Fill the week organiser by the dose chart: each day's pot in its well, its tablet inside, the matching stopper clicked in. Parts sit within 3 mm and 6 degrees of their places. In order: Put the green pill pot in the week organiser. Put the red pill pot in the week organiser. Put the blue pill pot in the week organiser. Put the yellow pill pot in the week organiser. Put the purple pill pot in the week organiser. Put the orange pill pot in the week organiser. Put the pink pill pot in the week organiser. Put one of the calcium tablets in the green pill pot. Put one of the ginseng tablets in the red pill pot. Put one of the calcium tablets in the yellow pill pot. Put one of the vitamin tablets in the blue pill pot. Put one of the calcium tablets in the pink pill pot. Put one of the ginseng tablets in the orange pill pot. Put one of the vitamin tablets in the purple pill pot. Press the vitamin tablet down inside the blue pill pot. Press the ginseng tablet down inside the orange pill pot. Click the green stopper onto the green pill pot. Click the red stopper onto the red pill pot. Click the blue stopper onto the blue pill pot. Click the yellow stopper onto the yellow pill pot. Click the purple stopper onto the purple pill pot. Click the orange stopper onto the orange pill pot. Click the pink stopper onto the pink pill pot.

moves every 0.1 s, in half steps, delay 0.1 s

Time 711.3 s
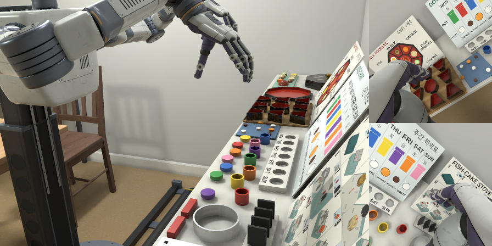C519 R521536444500600500593500462096t515488623i521606624m504606625r487607622l472604602e436515404 L530529585500600500407500538096t515512623i521394624m504394625r487393622l472396602e461524648

hold
B500495500
B500483500
B500471500
B500469500
B500479500
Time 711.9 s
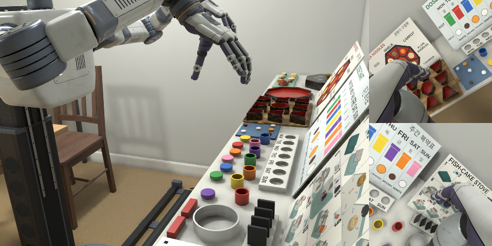C519 R517536435500600500593500462096t515488623i521606624m504606625r487607622l472604602e433515395 L526529576500600500407500538096t515512623i521394624m504394625r487393622l472396602e458524639

hold
hold
hold
hold
hold
